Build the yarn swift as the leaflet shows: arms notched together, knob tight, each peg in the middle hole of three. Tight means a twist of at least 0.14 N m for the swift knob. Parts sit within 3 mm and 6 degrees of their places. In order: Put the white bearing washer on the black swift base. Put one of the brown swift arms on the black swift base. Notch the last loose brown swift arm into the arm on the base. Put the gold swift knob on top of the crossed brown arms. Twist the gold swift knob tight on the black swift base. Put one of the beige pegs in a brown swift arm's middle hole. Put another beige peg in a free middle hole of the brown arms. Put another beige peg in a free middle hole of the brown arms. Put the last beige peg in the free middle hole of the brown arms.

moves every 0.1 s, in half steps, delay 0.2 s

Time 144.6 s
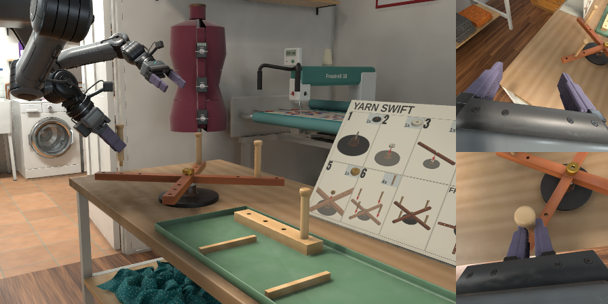C510 R428548550556574536554500416015e423471466 L452511666573556461448509415094e329489691

R500508500
R500502500
hold
hold
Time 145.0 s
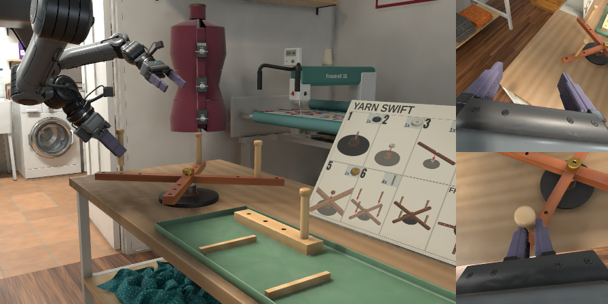C510 R428550550556574536554500416015e423472466 L452511666573556461448509415094e329489691

R500502498
R500506498
R500512500
R500516502
R500520500
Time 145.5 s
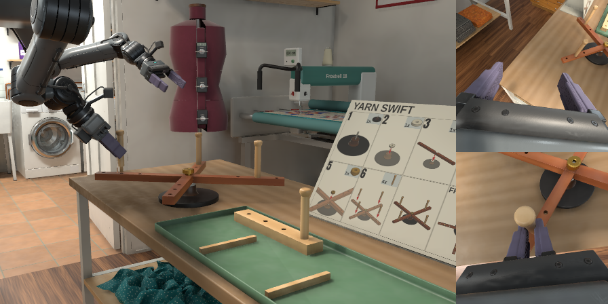C510 R428551550556574536554500416015e423472466 L452511666573556461448509415094e329489691

R500520498
R500512500
hold
hold
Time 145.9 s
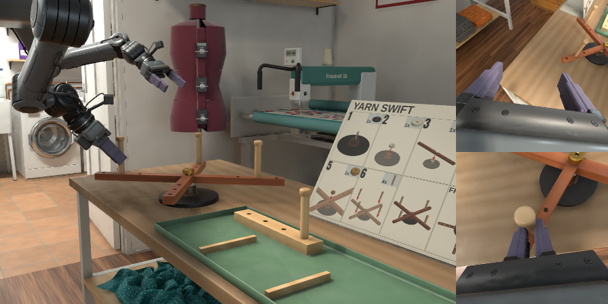C510 R428555550557574536554500416015e422473467 L452511666573556461448509415094e329489691

R500500500
R500500500500500500525
hold
hold
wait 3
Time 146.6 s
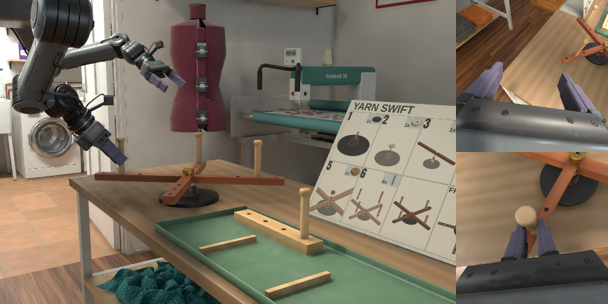C510 R428556550556574536554500416027e422473467 L452511666573556461448509415094e329489691

R498498500
R486482490
R474464479
R472458460e479466466
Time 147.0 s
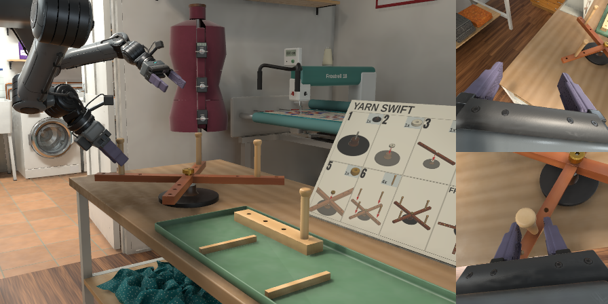C510 R428555550556574536554500416040e422473467 L452511666573556461448509415094e329489691

R482458446e482444457
R502464424500502500500
R520474408500506498500
R535484404500512498500
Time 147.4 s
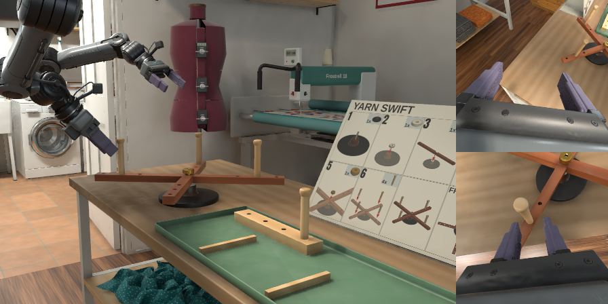C510 R422547542556574536554500416040e419466461 L452511666573556461448509415094e329488691

R542492403500516498500
R550498405500518498500
R555502408500518498500
R562504412499518498500
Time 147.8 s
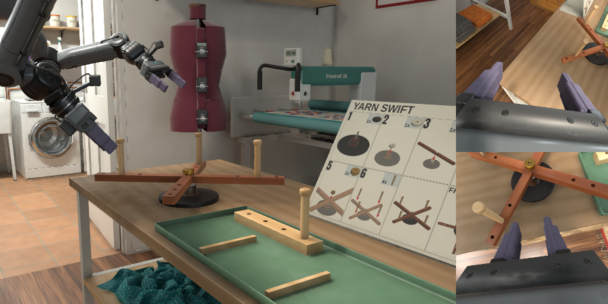C510 R429543522560574532547500412040e426448457 L452511666573556461448509415094e329488691

R566506415498518500500
R571506418500518500500
R576508424500518498500
R579510428500518498500
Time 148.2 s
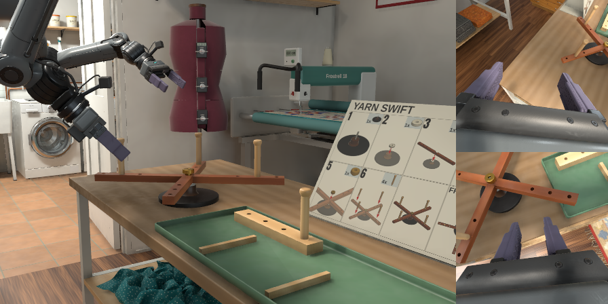C510 R442544502564573523535499406040e432435457 L452511666573556461448509415094e329488691

R582512433500518500500
R587512439498518500500
R588512441498518500500
R591512446500518500500
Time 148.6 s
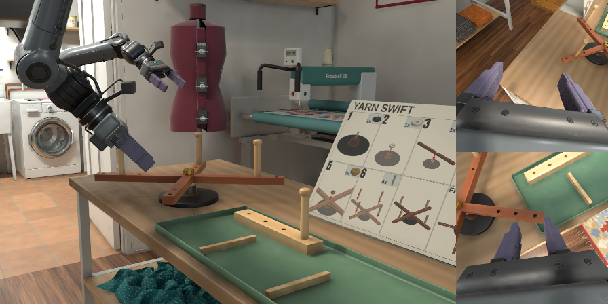C510 R459546486567572515522500402040e436427459 L452511666573556461448509415094e329488691

R592514450500518498500
R595514457500518498500
R594516461500518500500
R597516464498518500500
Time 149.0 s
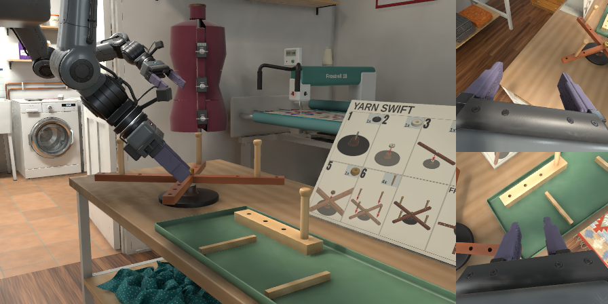C510 R480549473570571506509500400040e438425460 L452511666573556461448510415094e329488691

R599516466498518500500
R597518472500518500500
R597518474500518500500
R596518476500518500500
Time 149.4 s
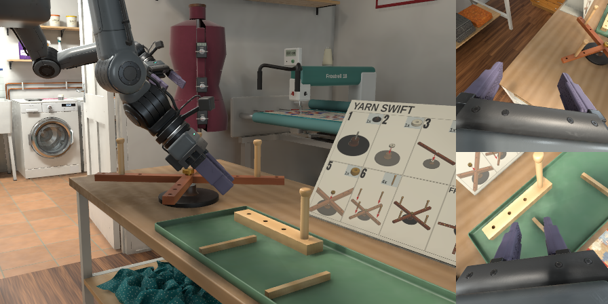C510 R501552465570571496495500400040e438429460 L452511666573556461448510415094e329488691

R593522479500516500500
R578532484498510500500
R561540488498506500500
R546544490
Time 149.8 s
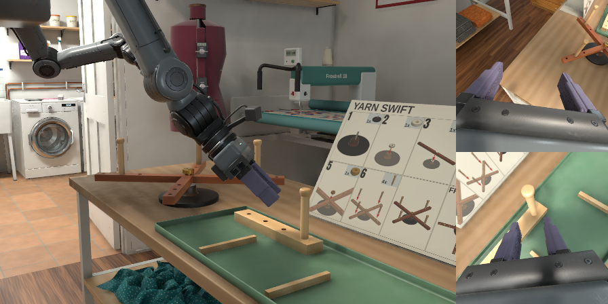C510 R523557459570571487482500402040e438441462 L452511666573556461448510415094e329488691

R536540494
R519526498
hold
hold
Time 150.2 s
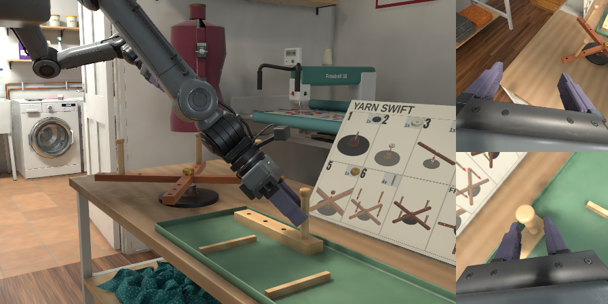C510 R534566457569571485479500402040e439457468 L452511666573556461448510415094e329488691

hold
R500500500500500500460
hold
hold
hold
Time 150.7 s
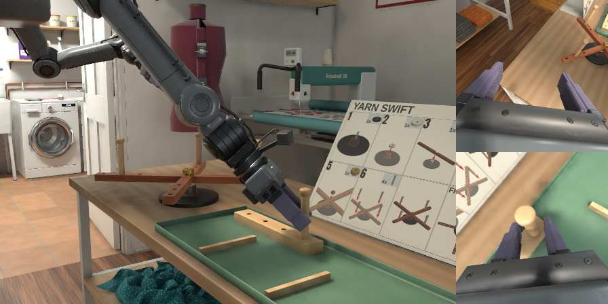C510 R535567457569571485479499402040e439458469 L452511666573556461448510415094e329488691

hold
hold
hold
hold
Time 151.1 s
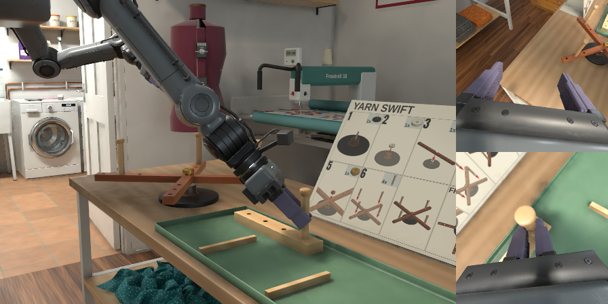C510 R535567457569571485479500402015e439458469 L452511666573556461448509415094e329488691

R500498502
R500486502
R500472500
R500462498
R500458498
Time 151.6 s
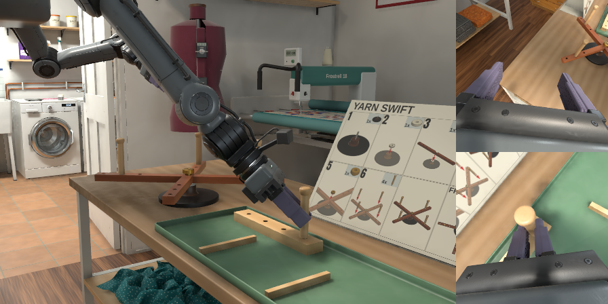C510 R535566457569570485479499402015e439457468 L452511666573556461448510415094e329488691

R500472500
R500490502
R500500502
hold
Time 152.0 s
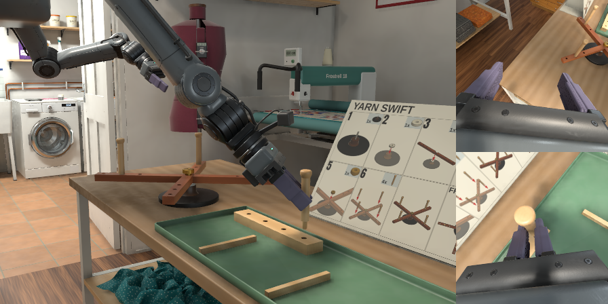C510 R535558457569570485479499402015e439449465 L452511666573556461448509415094e329488691

hold
hold
R479492520
R458484539
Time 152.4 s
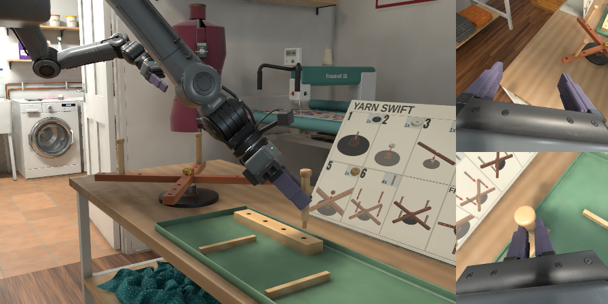C510 R535558457569571485479499402015e439449465 L452511666573556461448509415094e329488691

R440480553
R429480565
R422480570
R424480570
